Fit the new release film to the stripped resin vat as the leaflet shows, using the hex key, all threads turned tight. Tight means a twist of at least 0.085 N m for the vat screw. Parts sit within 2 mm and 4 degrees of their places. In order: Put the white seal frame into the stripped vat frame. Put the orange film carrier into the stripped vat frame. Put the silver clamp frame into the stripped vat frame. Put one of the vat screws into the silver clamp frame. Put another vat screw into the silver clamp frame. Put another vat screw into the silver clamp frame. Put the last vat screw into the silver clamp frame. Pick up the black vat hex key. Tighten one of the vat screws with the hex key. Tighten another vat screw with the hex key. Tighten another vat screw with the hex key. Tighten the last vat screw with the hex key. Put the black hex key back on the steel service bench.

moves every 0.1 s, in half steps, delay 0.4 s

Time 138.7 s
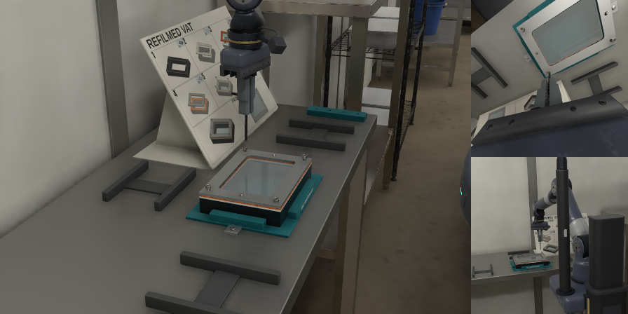C524 R509600525501600500452500412005e585505513

hold
hold
R504504499
R504512499
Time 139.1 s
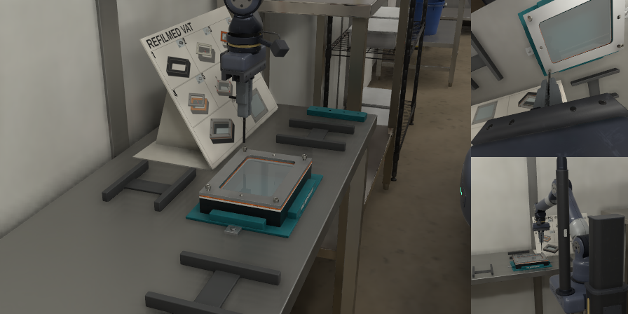C524 R508602526500600500459500409005e584505514

R504516499
R503514499500506500500
R502506501500542500500
R502502501498582499500
R502502501498602499500
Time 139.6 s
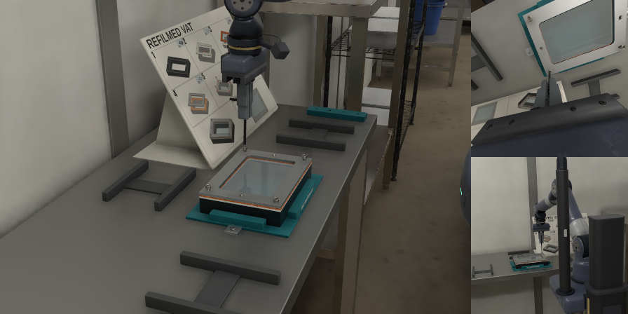C524 R509604526500600500458500409005e584506514

R502502501500604500500
R504502501500604500500
R504502501500604500500
R502502501500604500500
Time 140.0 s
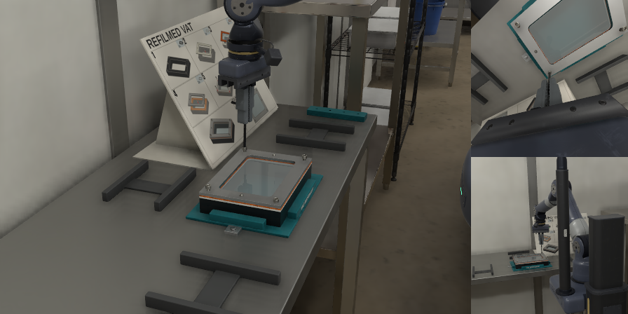C524 R508605526500600500426500433005e583506514

R502502501500604500500
R502502501500604500500
R504502501498604499500
R504502501498604499500
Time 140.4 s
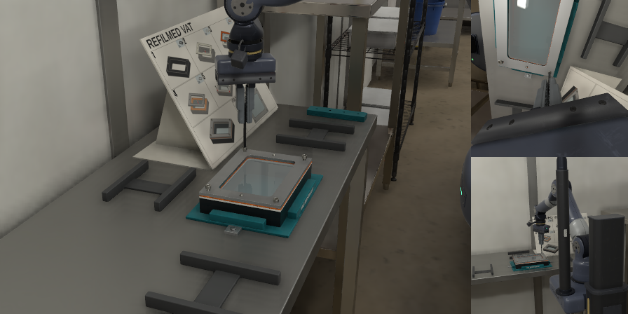C524 R508605526500600500400500505005e583506514

R504502501500604500500
R504502501501606498500
R504502501498604499500
R504502501498604499500
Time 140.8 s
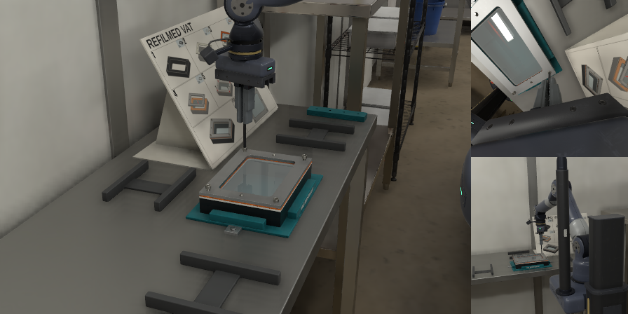C524 R508605526500600500432500573005e583506514

R504502501498604499500
R504502501499604497500
R504502501499604497500
R504502501500602500500
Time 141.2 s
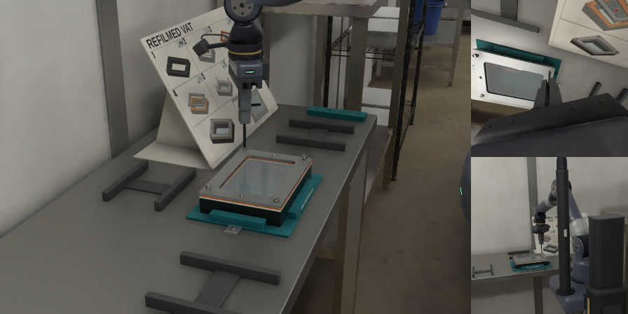C524 R508605526499600500504500600005e583506514

R504502501500604500500
R504502501500604500500
R504502501498604499500
R504502501498604499500
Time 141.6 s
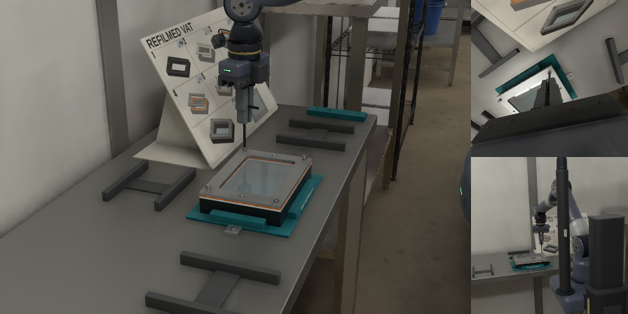C524 R508605526500600500573500569005e583506514

R504502501498606499500
R504502499500604500500
R504502499500604500500
R504502501498604499500
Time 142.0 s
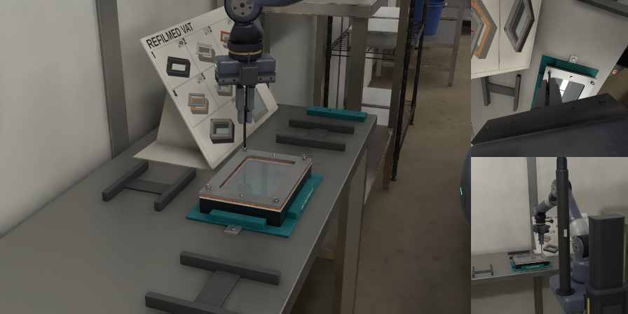C524 R508605526500600500600500497005e583506514

R502502501498604499500
R502502501499604497500
R503502499501598498500
R504502501500562500500
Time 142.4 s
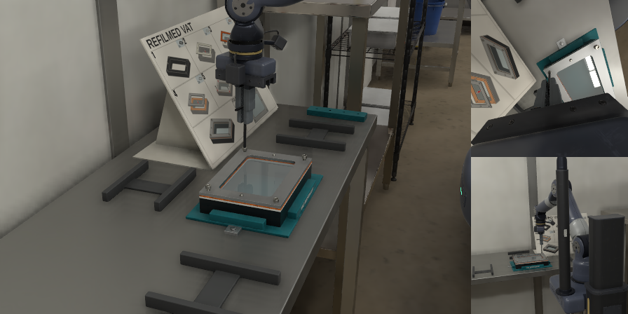C524 R509605526499600500569501428005e583506514

hold
hold
hold
R504490501500490500500
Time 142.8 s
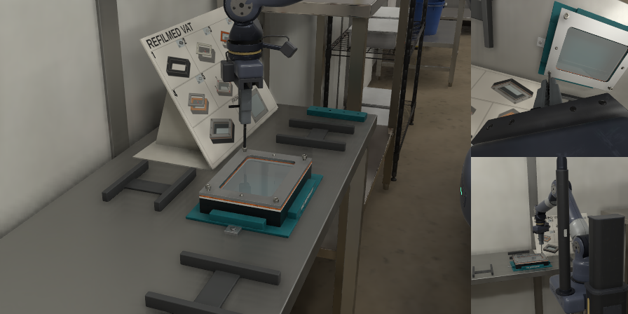C524 R508605526500600500505500400005e583506514

R504480501500472500500
R502482501500440500500
R502492501500408500500
R502498501500392500500
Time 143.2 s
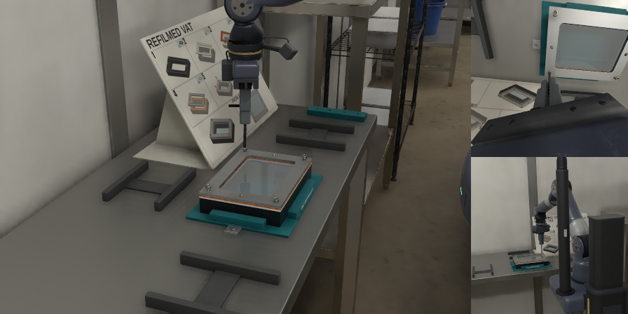C524 R509605526500600500502500400005e584506514

R502498501502390501500
R502498501502392501500
R502498501500392500500
R502498501500390500500
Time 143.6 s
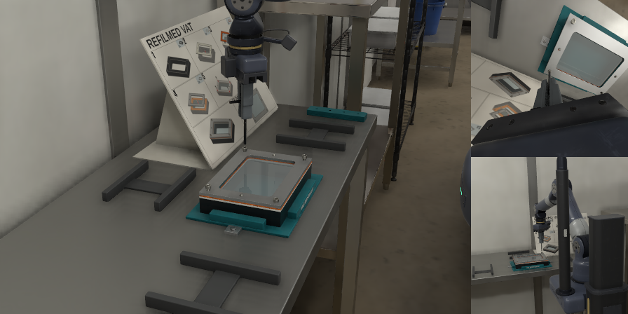C524 R509602526500600500552499415005e584506514

R502500501500390500500
R502498501500392500500
R502498501500392500500
R502498501500390500500
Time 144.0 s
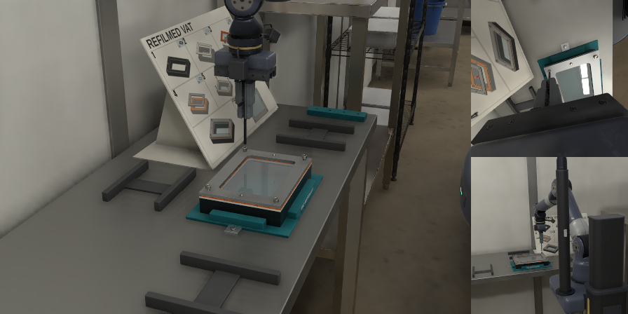C524 R509602526500600500598500481005e584506514

R502498501500390500500
R502498501500390500500
R502498501500392500500
R502500501500392500500
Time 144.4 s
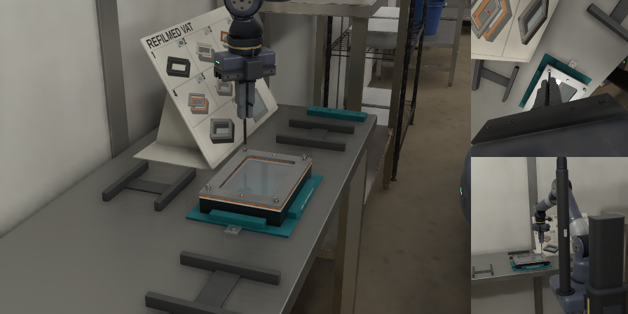C524 R508602526500600500581500559005e584506514

R502500501500392500500
R504498501500390500500
R504498499500390500500
R503498499501392503500
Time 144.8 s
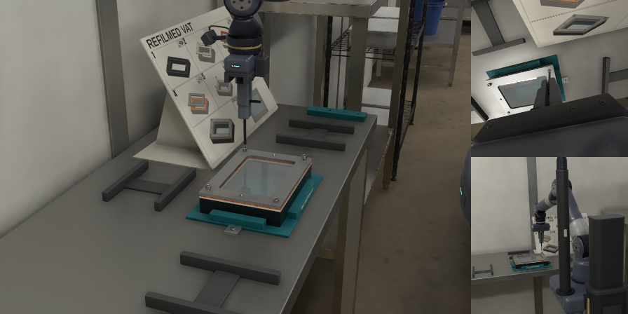C524 R508602526500600500511500599005e584506514

R502498501501392503500
R502498501500390500500
R502498501500390500500
R502498501500392500500
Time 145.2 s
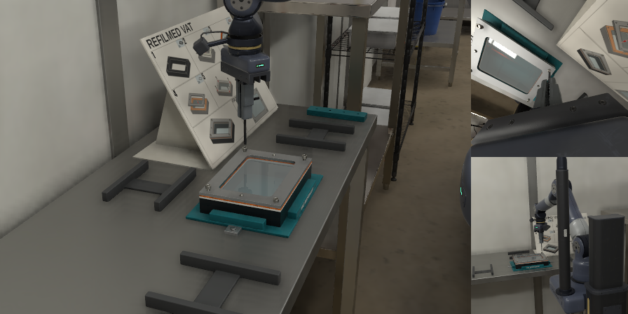C524 R508603526500600500427500569005e584506514

R504498501502396501500
R504498501502418501500
R502498501500442500500
R502498501500464500500
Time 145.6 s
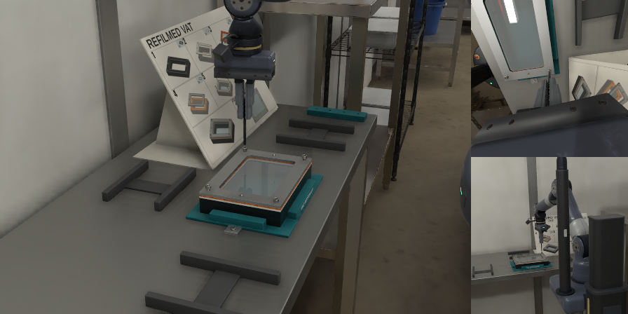C524 R508602526500600500400500503005e584506514

R502498501500478500500
R503498499499488502500
hold
R504498501
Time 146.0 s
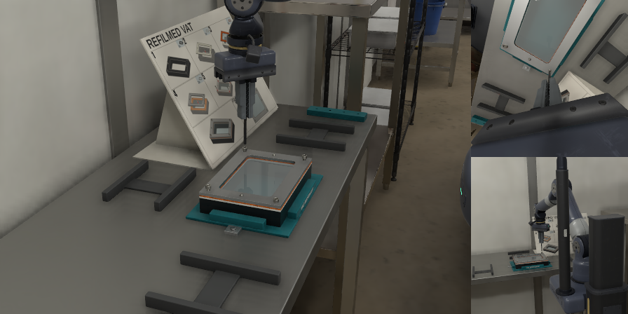C524 R508602526500600500414500450005e584506514

hold
hold
hold
R502504501
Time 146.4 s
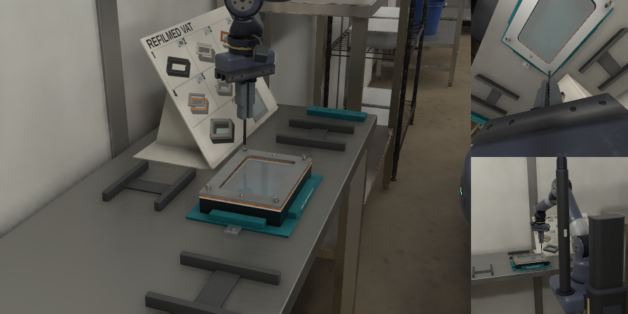C524 R508602526500600500418500443005e584505514

R502508501
R502512501
R502512501500506500500
R502508501500544500500
R502502501500586500500
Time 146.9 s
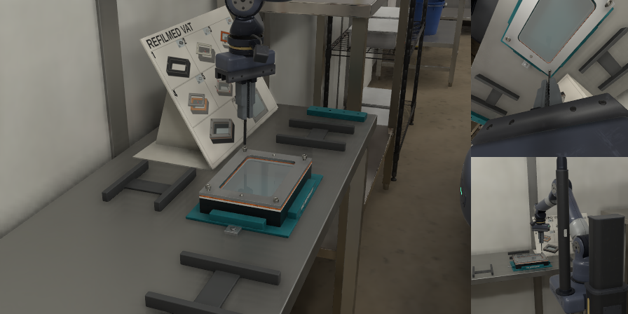C524 R509603526500600500418500443005e584506514

R502502501500606500500
R502502501498608499500
R502502501498608499500
R502502501500610500500
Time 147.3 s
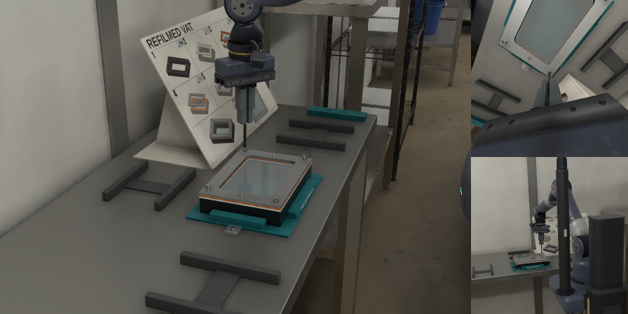C524 R508605526500600500407500463005e583506514

R502502501500610500500
R502502501500608500500
R504502501498610499500
R504502501498610499500
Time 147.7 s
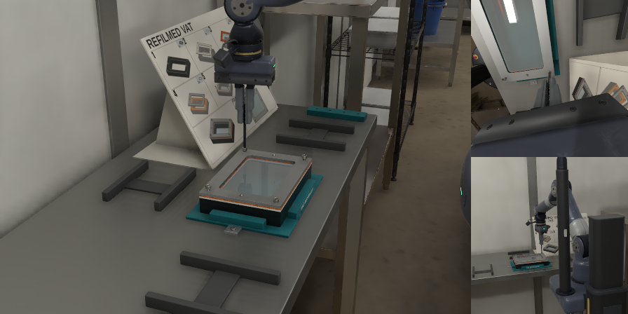C524 R508605526500600500409500542005e583506514

R504502501498610499500
R504502501501610498500
R504502501501608498500
R504502501500608500500
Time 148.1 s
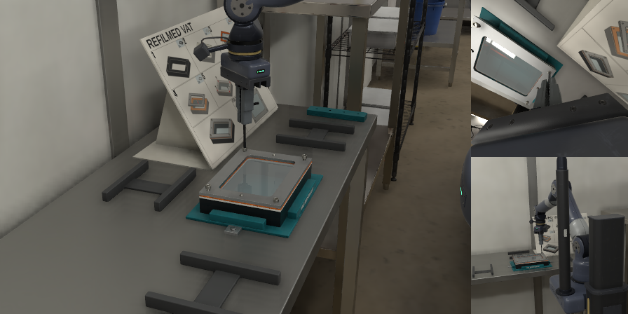C524 R508605526500600500469500595005e583506514

R504502501498610499500
R504502501498608499500
R504502501500608500500
R504502501500608500500
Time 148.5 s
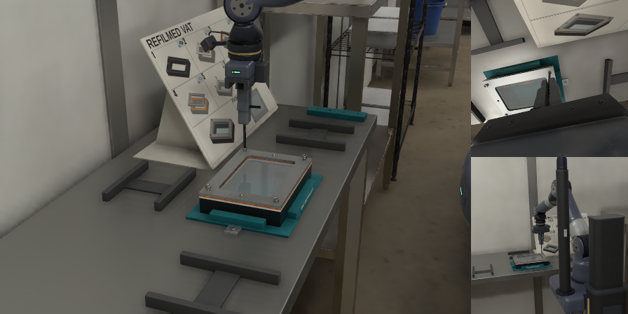C524 R508605526500600500548500588005e583506514

R504502501498610499500
R504502501498610499500
R504502501501608498500
R503502499501608498500
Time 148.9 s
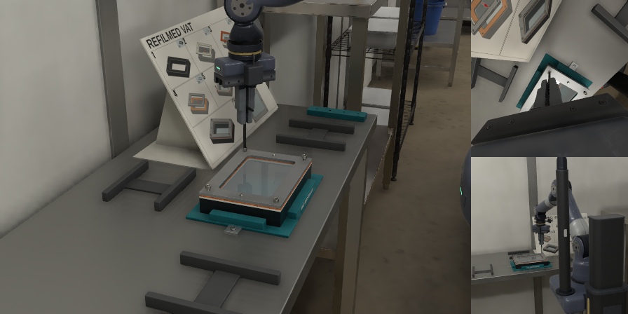C524 R508605526500600500597500526005e583506514

R504502499500610500500
R504502501500610500500
R504502501498610499500
R502502501498602499500
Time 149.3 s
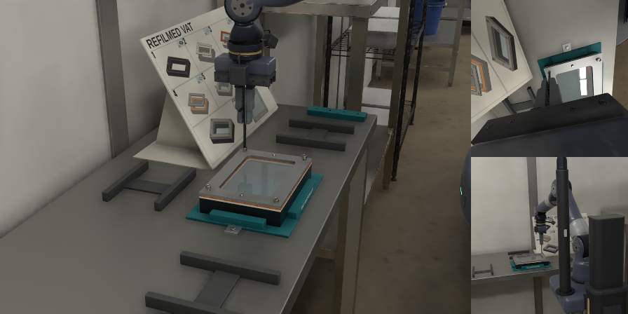C524 R508605526500600500585500447005e583507514

R502502501500564500500
hold
R502502501500504500500
hold
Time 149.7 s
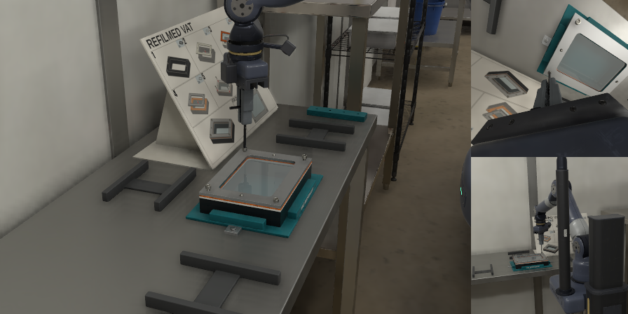C524 R508605526500600499511499401005e583506514

R504500501500498500500
R504490501500490500500
R504480501500474500500
R502482501500440500500
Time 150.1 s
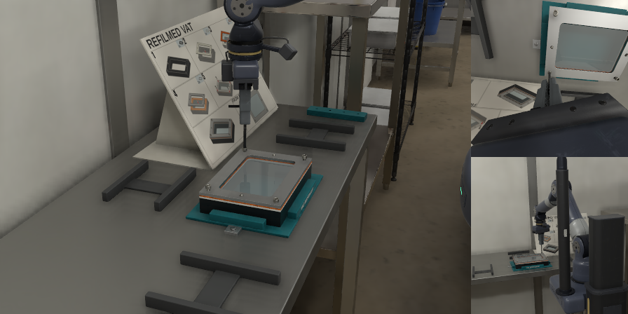C524 R508605526500600500501500400005e583507514

R502492501500408500500
R502498501500394500500
R502498501499392502500
R502498501499390502500
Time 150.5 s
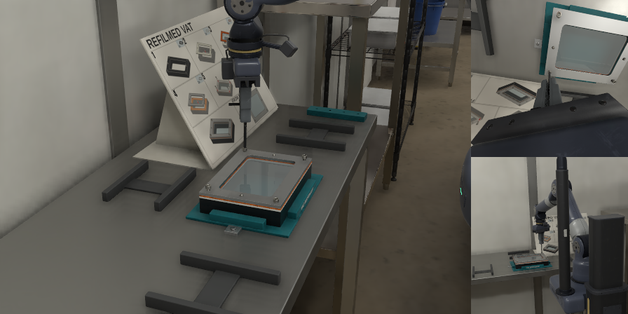C524 R509603526500600500517500401005e584506514

R502498501502392501500
R502498501502392501500
R502498501500390500500
R502500501500390500500
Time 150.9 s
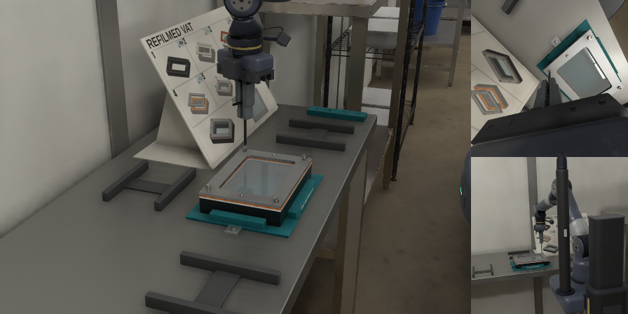C524 R509603526500600499582500443005e584506514

R502500501500392500500
R502498501500390500500
R502498501500390500500
R502498501500390500500
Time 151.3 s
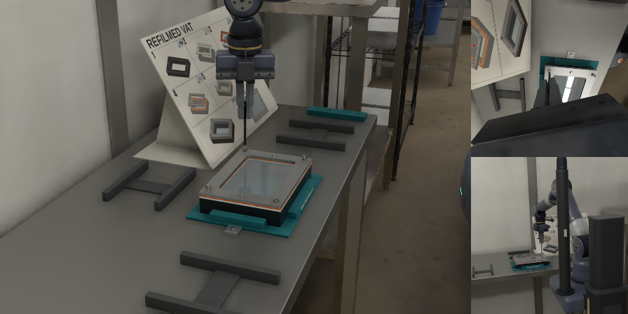C524 R508603526500600500595500531005e584506514

R502498501500392500500
R502498501500392500500
R502498501500392500500
R503498499500390500500
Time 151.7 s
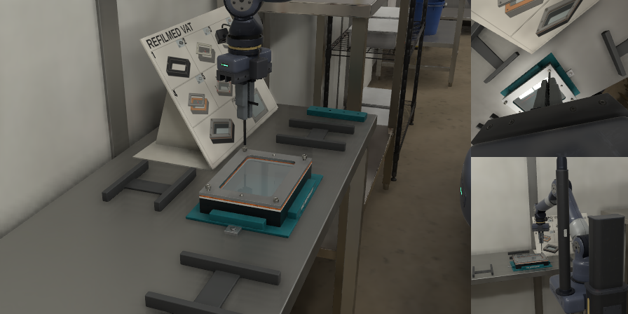C524 R508603526500600500550500587005e584506514

R504498499500390500500
R504498501501390503500
R502498501499392502500
R502498501500390500500
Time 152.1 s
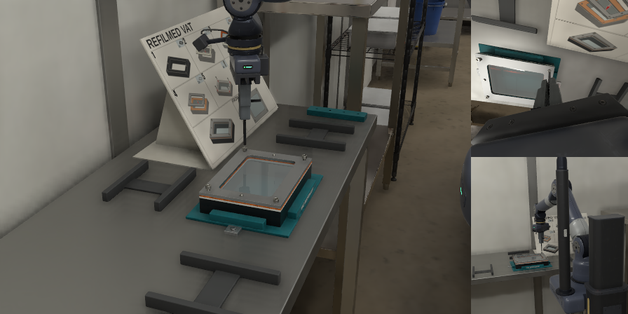C524 R508603526501600500471500596005e584506514

R502500501502390501500
R502498501502390501500
R504498501500394500500
R504498501500418500500
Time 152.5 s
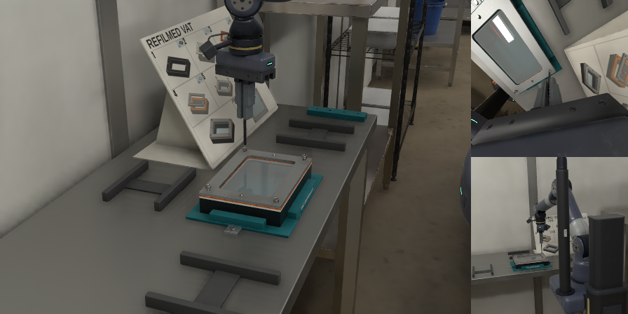C524 R508603526500600500406501533005e584506514

R502498501500442500500
R503498499499462502500
R502498501499478502500
R502498501500490500500
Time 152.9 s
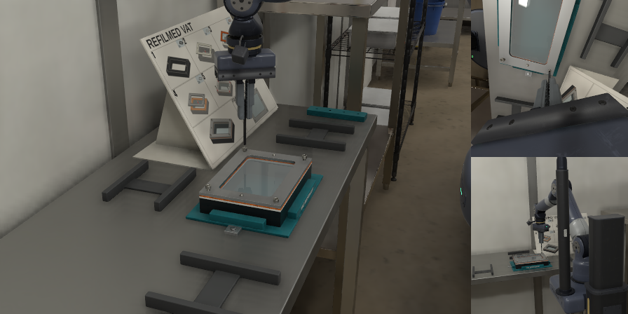C524 R509603526500600500408500461005e584506514

hold
hold
hold
R502502501
